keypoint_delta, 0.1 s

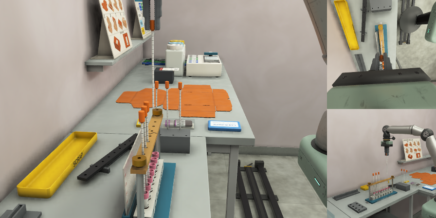R -25 44 777, 0 100 0, 100 0 -10, 11. Camera 442, 0 30 95, 100 0 0

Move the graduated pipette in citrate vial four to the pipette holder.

R505501552505500500496500501
